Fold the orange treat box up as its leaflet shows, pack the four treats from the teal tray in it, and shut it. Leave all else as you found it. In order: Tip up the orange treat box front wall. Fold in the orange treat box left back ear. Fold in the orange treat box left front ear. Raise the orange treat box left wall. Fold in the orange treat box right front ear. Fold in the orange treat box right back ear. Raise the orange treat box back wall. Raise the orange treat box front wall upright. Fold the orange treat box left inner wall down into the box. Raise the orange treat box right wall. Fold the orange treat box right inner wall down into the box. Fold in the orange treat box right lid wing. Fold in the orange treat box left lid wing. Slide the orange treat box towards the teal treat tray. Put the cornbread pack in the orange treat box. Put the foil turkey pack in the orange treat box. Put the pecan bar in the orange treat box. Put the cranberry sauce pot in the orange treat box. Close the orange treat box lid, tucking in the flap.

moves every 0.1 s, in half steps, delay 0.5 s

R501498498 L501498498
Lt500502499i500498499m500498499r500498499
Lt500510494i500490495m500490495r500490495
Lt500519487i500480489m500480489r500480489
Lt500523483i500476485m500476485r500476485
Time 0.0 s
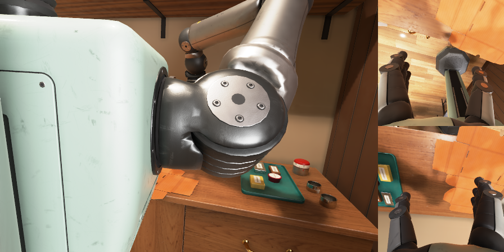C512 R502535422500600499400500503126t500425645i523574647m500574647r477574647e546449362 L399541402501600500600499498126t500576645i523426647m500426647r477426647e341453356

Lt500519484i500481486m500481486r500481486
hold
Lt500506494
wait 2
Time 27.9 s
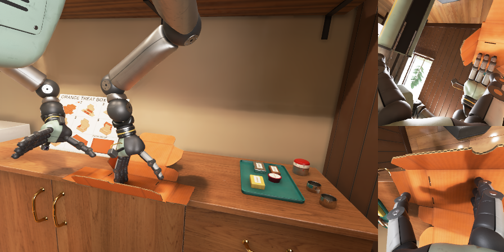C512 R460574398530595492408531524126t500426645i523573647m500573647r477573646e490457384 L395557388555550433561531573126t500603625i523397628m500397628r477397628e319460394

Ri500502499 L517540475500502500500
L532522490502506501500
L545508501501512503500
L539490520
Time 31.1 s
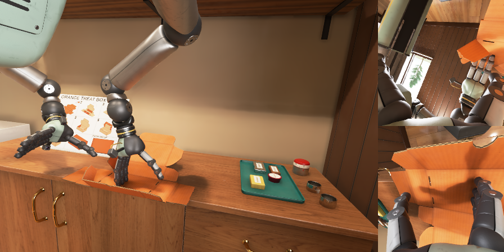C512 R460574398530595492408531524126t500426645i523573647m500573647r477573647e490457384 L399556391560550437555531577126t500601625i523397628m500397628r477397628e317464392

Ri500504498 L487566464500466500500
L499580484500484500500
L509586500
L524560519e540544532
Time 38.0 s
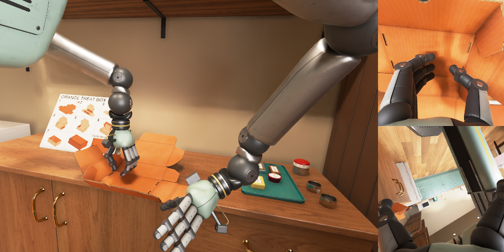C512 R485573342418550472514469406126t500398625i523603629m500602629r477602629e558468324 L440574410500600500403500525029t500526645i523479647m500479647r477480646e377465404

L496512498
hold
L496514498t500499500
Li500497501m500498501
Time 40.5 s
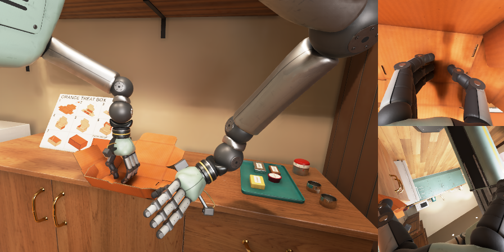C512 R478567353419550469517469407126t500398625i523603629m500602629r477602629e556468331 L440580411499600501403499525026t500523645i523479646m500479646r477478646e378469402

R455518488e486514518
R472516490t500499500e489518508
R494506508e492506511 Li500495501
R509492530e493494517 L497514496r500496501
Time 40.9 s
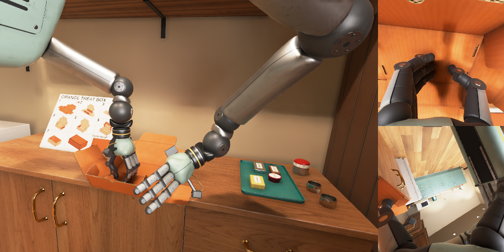C512 R467564359419550469517469407126t500398625i523603629m500602629r477602629e553469336 L440580411500600501403500525027t500524645i523479646m500479646r477479647e378469403

R524478553t500501501
R538468561t500502501 Lt500499501
R555462547 Lr500495502
R568462525
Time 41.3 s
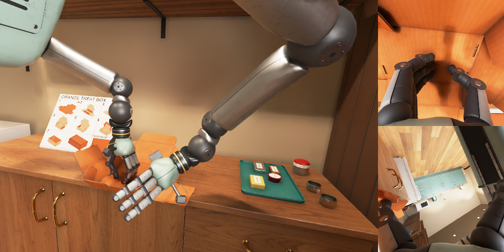C512 R461567358419550469517469406126t500396624i523603629m500602629r477602629e551472339 L440580411500600500403500525027t500523645i523479647m500479647r477479647e378469403

R580470515
R585482519500500500500
R586502543500504500500 Li500498501
R579520569500508500500
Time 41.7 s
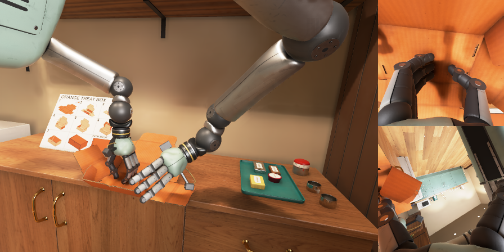C512 R469561369419550469517469406126t500398625i523603629m500602629r477602629e551467341 L440580411500600500403500525027t500523645i523477647m500478647r477479647e378469403

R564536581500508500500 Lr500495501
R546546580500506500500 Li500499501
R525560565 Lt500501500
R505566546
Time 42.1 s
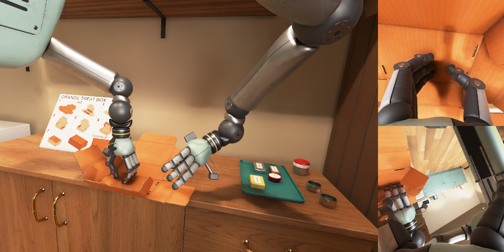C512 R488557375418550470515469406126t500398625i523603629m500602629r477602629e552462341 L440579411500600501403500525027t500523645i523477647m500478647r477479647e378469403

R483548527501494498500
R467520512501490498500 Li500499501
R461496493501492498500 Lm500496501
R464478474501496498500 Li500499501
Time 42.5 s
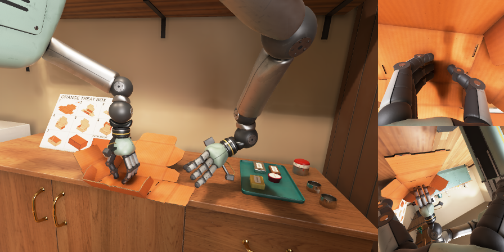C512 R499567392417549474511469406126t500398625i523603629m500602629r477602629e539470355 L440579411500600500403500525027t500523645i523477647m500478647r477478647e378469403

R464460470500498500500
R455454474
R441462487 Lt500499500i500500501
R433476503 Lt500499500
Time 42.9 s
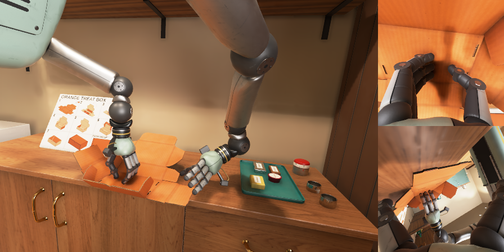C512 R494573395419550470516469406126t500398625i523603629m500602629r477602629e531475361 L440580411500600500403500525027t500523645i523478647m500479647r477478647e378469403

R435498520 Li500499500
R445518532 Lr500496501
R462526530
R477522517 Lt500499500
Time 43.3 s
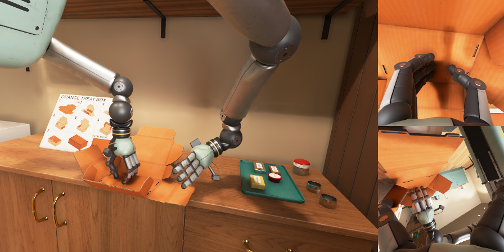C512 R485565390419550469517469406126t500398625i523603629m500602629r477602629e540469355 L440580411500600500403500525027t500524645i523478647m500479647r477478647e378469403

R488508496t500499500 Li500500501
R492494473
R490482450 Lt500499500i500501500m500497501
R491476435t500501500 Lr500497501
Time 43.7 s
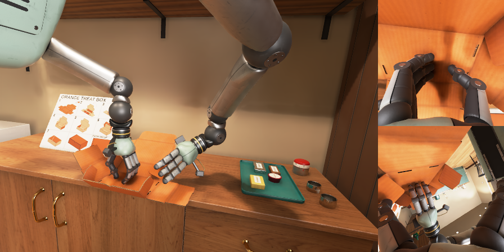C512 R473567396419549469517469407126t500398625i523603629m500602629r477602629e534472360 L440580411500600500403500525028t500523645i523478647m500478647r477478647e378469403

R497470433
R507466436
R530466443
R551470450
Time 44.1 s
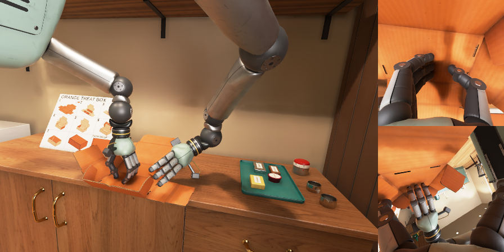C512 R471567391419550469517469406126t500396625i523603629m500602629r477602629e538472356 L440580411500600500403500525028t500523645i523478647m500478647r477478647e378469403

R551476463 Lt500498500
R540482476 Li500501500
R520492488
R505498496 Li500502501r500498502
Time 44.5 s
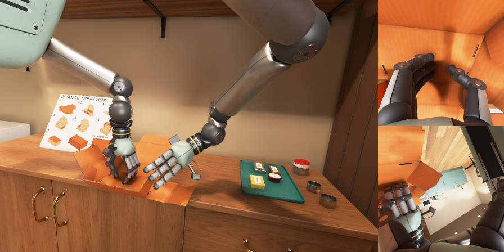C512 R473560377419550469517470406126t500398625i523603629m500602629r477602629e549468344 L440580411500600500403500525028t500524645i523478647m500478647r477478646e378469403

Lm500497501
hold
R501498503t500502501i500498501m500498501r500498501 Li500501500
R511500522t500505505i500494504m500494504r500494504 Lt500497500
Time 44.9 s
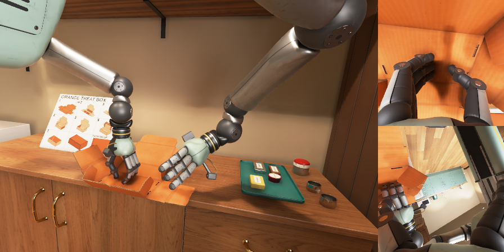C512 R482556371419550469517469406126t500398625i523603629m500602629r477602629e554463338 L440580411500600500403500525028t500524645i523478646m500478646r477478646e378469403

R524504544r500494503 Lm500498501
R537518576i500494503m500495503r500495503
R541532598t500501500i500499500m500499500r500499500 Lr500497501
R527550600504504497500t500504503i500498501m500497502r500498501 Lt500497500
R507566585506508497500t500501501m500499500r500500501 Lm500499501r500496501
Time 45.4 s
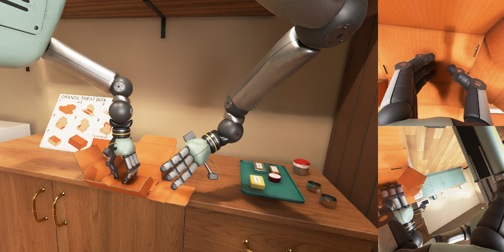C512 R483556372419550469517469406126t500399625i523601630m500600630r477600630e553463340 L440580411500600500403500525029t500524645i523479647m500478647r477479647e378469403

R492562559505508498500i500499501m500499501r500499501 Lm500499500
R477548540505506498500t500504503i500496502m500497502r500497502
R462530525t500507505i500495503m500495503r500495503 Lm500500501
R453514516t500500501i500501500m500501500r500501499 Lm500501501
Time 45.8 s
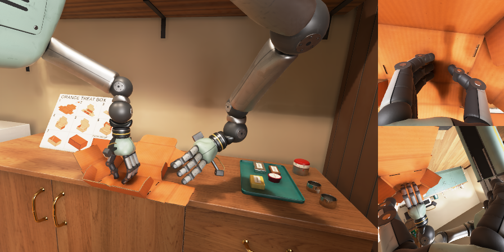C512 R491561389419550469517469406126t500402629i523595633m500595633r477594633e540468356 L440579411500600500403500525028t500524645i523479647m500478647r477479647e378469403

R458502507501502498500t500498499i500503498r500503498 Lr500497501
R468494497504502497500i500503498m500503498 Lm500501500
R474490482513502489500
R476490469522500480500 Lm500501500
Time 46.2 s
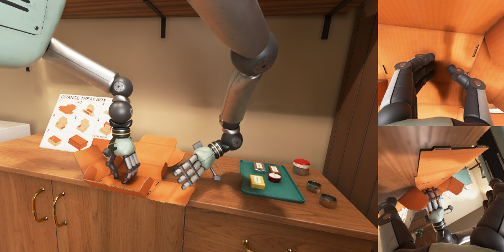C512 R488574402418551475512473405126t500405631i523592635m500593635r477592635e528477362 L440579411500600500403500525028t500523645i523479647m500477647r477478647e378469403

R477500466532502474500
R478514468539506473500 L496514495i500499500
R477524475542510479500 Lm500501500
R477528483542512488500t500502502e534510439
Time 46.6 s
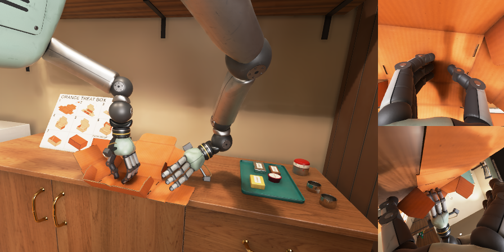C512 R481574402419554477510474404126t500404631i523594634m500594634r477594634e533476358 L440580411500600500403500525027t500523645i523479647m500478647r477478647e378469403

R479524489532514494500t500503502 Lm500502500
R480516494521512499500
R482510495509510505500t500504503 Li500499500
R484504496500508509500t500504503
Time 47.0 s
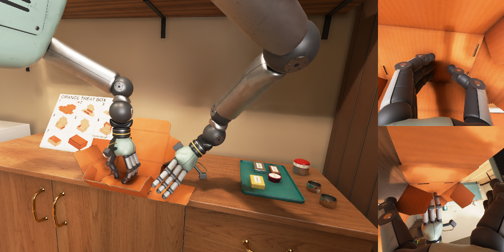C512 R477576397431572496503498400126t500402630i523594633m500594634r477594634e548474342 L440580411500600501403500525027t500523645i523479647m500478647r477478647e378469403

R481498497496510516500t500505504 Lr500497500
R479496496495512522500 Lt500499499
R482498495496508521500t500505504 Lm500503500
R488498494497504514500
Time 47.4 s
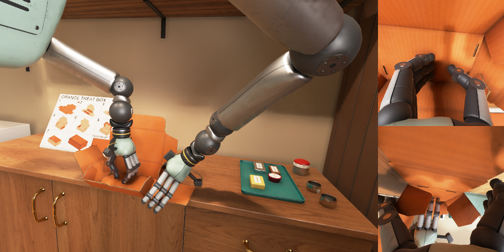C512 R474580396434572520492519402126t500403629i523594633m500594634r477594634e552477333 L440580411500600501403500525027t500523645i523479647m500478647r477478647e378469403

R489500494498500508500 Lr500499501
Rt500505503 Lt500499500r500498501
Lt500497499i500501500r500501500
Rt500504503 Lt500494499i500502500m500503500r500502500
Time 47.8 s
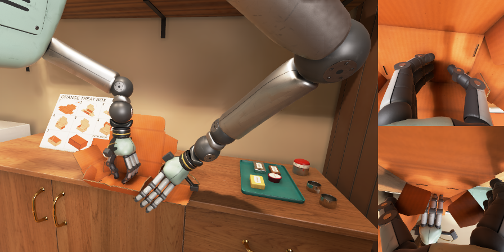C512 R471579396427564525480516403126t500403630i523594633m500594634r477594634e552480330 L440580411500600500403500525027t500523645i523479646m500478646r477477646e378469403

hold
Rt500500501i500498501m500498501 Li500502500r500502500
R493502496497498501500t500499499i500494504m500495503 Li500501500m500501500
R493500496t500499499i500491506m500492506 Lt500499500m500499500
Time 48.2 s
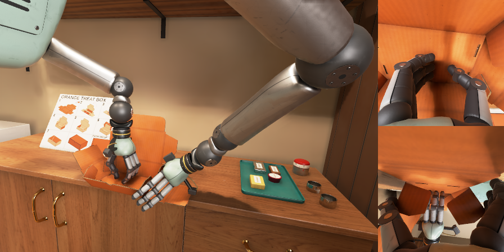C512 R470578396425561526478514404126t500405631i523594633m500594633r477595633e552481329 L440580411500600500403500525026t500523644i523479646m500480646r477478646e378469403

R493500496499498502500i500489508m500490508 Lt500501500i500499500
R494498499500500504500i500489508m500489508 Lt500502501r500500501
R496496500500500504500i500489507m500488507
R497496501i500494504 Lm500498501
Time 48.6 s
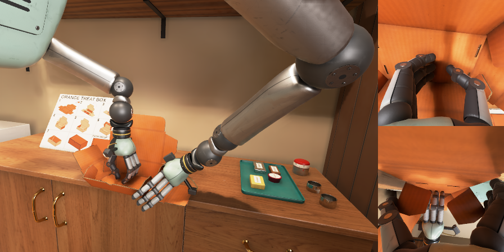C512 R470578396425560526478514403126t500404631i523593634m500593634r477595633e552481329 L441580411501600500403501525020t500519644i523481646m500481646r477479646e378469403

R497496501499500502500i500493503m500492503 Lt500503501i500498501
R497496501500500504500t500504503i500496501m500497501r500498501
R497496501500500504500t500514509i500491503m500492503r500492505 Lr500499501
R497496501501502503500t500523513i500487504m500486505r500488507
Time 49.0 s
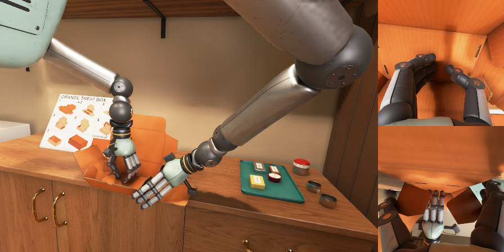C512 R470578396423559526477513403126t500402629i523581643m500582643r477595633e552481329 L441580411501600500403501525020t500519643i523481646m500481646r477479646e378469403

R497496501501502503500t500524512i500486504m500484505r500488507
R496496500t500523511i500486504m500481506r500487506
R495496502501500503500t500518508i500485503m500482504r500490504
R495496504500500504500t500515506i500483502m500484503r500492503
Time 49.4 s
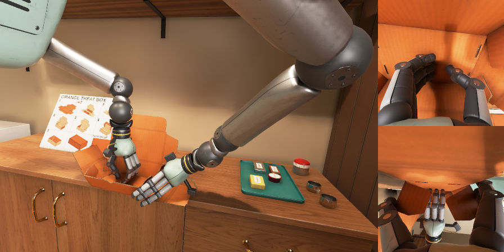C512 R470578397422557526477512403126t500404630i523573646m500576645r477593634e552482329 L441580411501600500403501525020t500519643i523481646m500481646r477479646e378469403

R495496504498502504500t500517507i500479501m500483501r500491505
R495496504498502504500t500518506i500478500m500484500r500491504
R495496504500500504500t500524508i500471498m500478498r500486506
R495494504500500504500t500517507i500479500m500483499r500492504 Lt500503501
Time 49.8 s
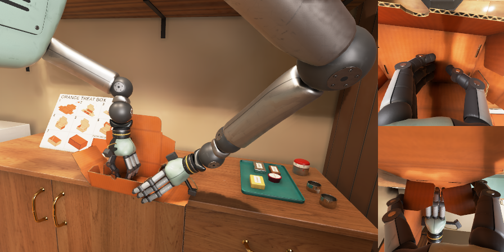C512 R470577397421555527475512404126t500422641i523565649m500566649r477578642e552482328 L441580411501600500403501525020t500519643i523481646m500481646r477479646e378469403

R495492504498500504500t500510505i500483501m500488500r500500501
R495492504497500505500t500508504i500486501m500491500r500506499
R497490505497500505500t500507503i500488501m500493500r500508498
R497490505497500505500t500506503i500490501m500495500r500507498
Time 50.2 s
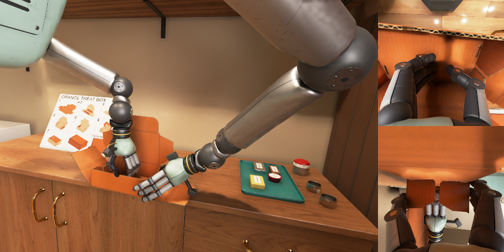C512 R471576397420553528474511404121t500423643i523563648m500561648r477568647e552482328 L440580411501600500403500525021t500519643i523481646m500481646r477480646e378469403

R497490505497502505500t500505503i500491501m500496501r500505498
Ri500492501m500497501
R498492504501500503500t500504502i500493501r500503499
Rt500503501
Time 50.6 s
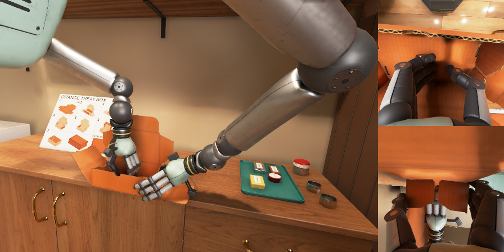C512 R471576398419551529473511404124t500419642i523563646m500560647r477567649e552483327 L441580411501600500403501524021t500520643i523481645m500481646r477480646e378469403

Ri500493501
hold
Ri500494501
Rt500502501m500497500
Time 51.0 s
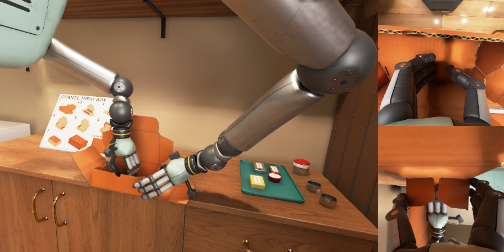C512 R471575398418549528472509404124t500420643i523563646m500561646r477572647e552483327 L440580411500600500403500525021t500520644i523480646m500481646r477480646e378469403

Ri500495501
R499494502t500501500i500498500m500499500
Rt500500501i500501500m500500501
Rt500499500m500500501r500501499
R498500499m500500501r500502499
R496498498t500501500i500499501
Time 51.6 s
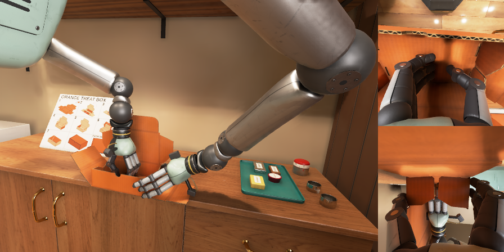C512 R471575398417548528472508404124t500420642i523563646m500561646r477574646e552483327 L440580411500600500403500525021t500520644i523480646m500481646r477480646e378469403

Rt500499499i500501501m500500501r500504498
Rt500498499i500501501r500503499
R498500499t500499499r500501500
Rr500499500
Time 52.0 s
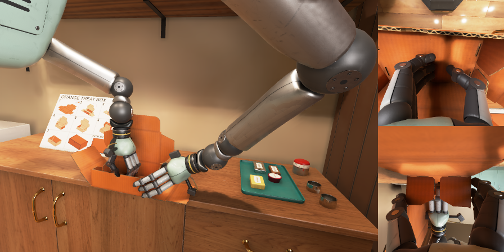C512 R471574399417548529472509404126t500417641i523566645m500565646r477575646e552483327 L440580411500600500403500525021t500520644i523480646m500481646r477480646e378469403

R496498498m500496501r500497501
hold
R498500499m500495501
Rt500502501m500495501r500499501
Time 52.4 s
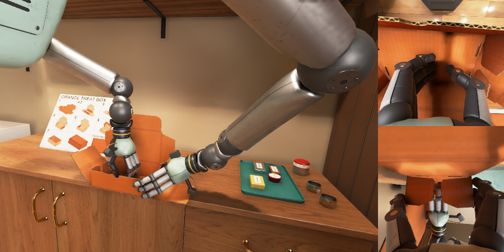C512 R471574399417548528472509404126t500414640i523568646m500569646r477578645e552483327 L440580411500600500403500525021t500520644i523480646m500481646r477480646e378469403

R498498499m500494501
Rt500503502
Rr500498501
Rm500494501
Rt500504502
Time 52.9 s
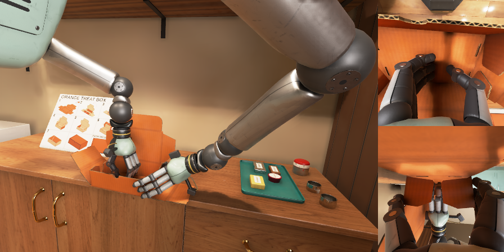C512 R471574399417548528472509404126t500414639i523568646m500568646r477576645e552483327 L440580411500600500403500525021t500520644i523480646m500481646r477480646e378469403

hold
R498500499t500504502m500494502
Rt500504502
Rm500493502
Rm500493502
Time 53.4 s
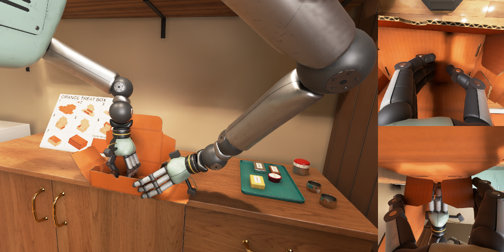C512 R471574399417548528472509404126t500414639i523568646m500567646r477576646e552483327 L440580411500600500403500525021t500520644i523480646m500481646r477480646e378469403

Rr500499500
Rt500504503m500493502
Rr500499500
hold
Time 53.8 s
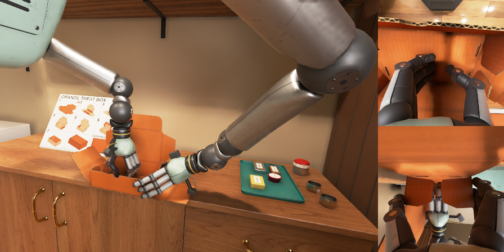C512 R471574399417548528472509404126t500415639i523568646m500567646r477575646e552483327 L440580411500600500403500525021t500520644i523480646m500481646r477480646e378469403

R496500498m500492502r500501500
R496500498500500500500t500505502
hold
Rt500505502r500499500
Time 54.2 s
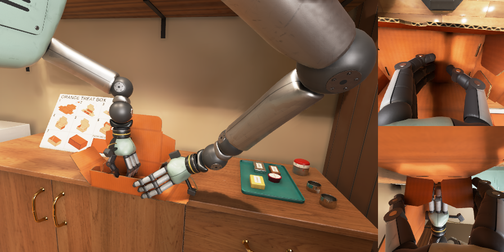C512 R471574399417548529472509404126t500414640i523568646m500567646r477574646e552483327 L440580411500600500403500525021t500520644i523480646m500481646r477480646e378469403

Rt500505502
hold
L494508495
Rt500504502 L496502495
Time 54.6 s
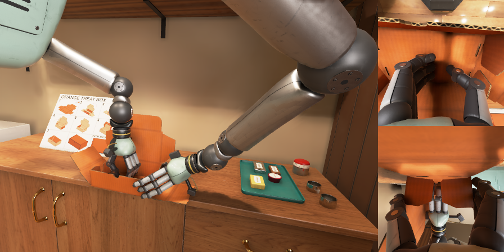C512 R471574399417548529472509404126t500415640i523568646m500567646r477575646e552483327 L440580411500600500403500525021t500520644i523480646m500481646r477480646e378469403

L496484495502500501500
L495454493505500498500
R496500498t500503502m500492502 L488418494513500498500t500502501
L480390492521500495500m500499500
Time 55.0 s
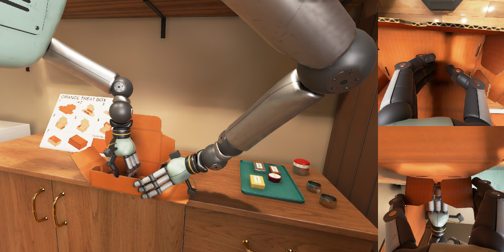C512 R471574399417548529472509404126t500416640i523568646m500566646r477574646e552483327 L440580411500600500403500525022t500520644i523480646m500481646r477480646e378469403

Rt500504502 L456386497525500495500
L420402510523500494500e409434509
Rt500505503 L399434521514500491500e381450499
Rt500506503 L389472526504500488500e356480486
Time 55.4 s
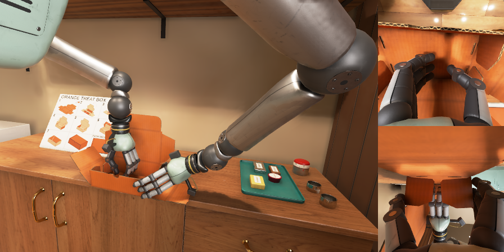C512 R471574399417548528472509404126t500416640i523568646m500566646r477574646e552483327 L439570410501600505403500525025t500522644i523479646m500479646r477479647e374463404

L388498525497500480500e338496465
Rt500507503 L395508524492500469500e327500439
L401510525490500463500
Rt500506503 L405522522486502454500
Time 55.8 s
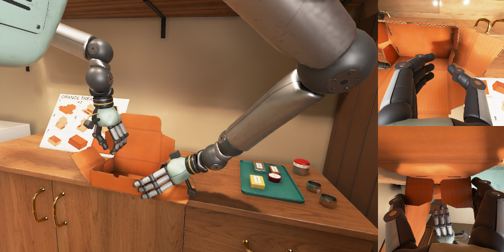C512 R470574398417548528472509404126t500416640i523568646m500566647r477574646e551483327 L425549413507598521403501525027t500523645i523479646m500479646r477479647e353450406

Rt500506503 L415534521482502448500
Rm500493501 L435554520476504447500
Rt500506503 L468572515472510449500
Rt500506503 L495568506476512460500
